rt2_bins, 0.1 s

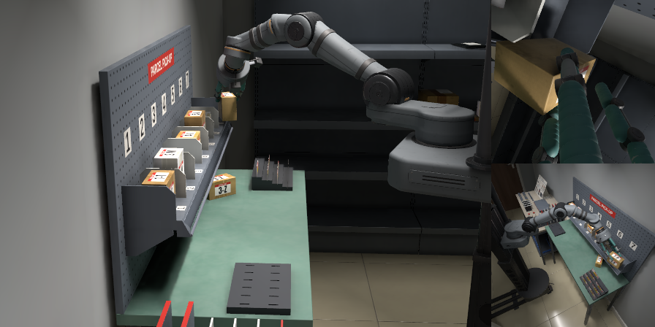R 822 -324 306, 47 -65 -59, 88 28 39, 57. Camera -175 1602 706, 42 -86 -29, -90 -43 -1

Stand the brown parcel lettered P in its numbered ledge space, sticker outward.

0 130 128 127 128 128 129 153
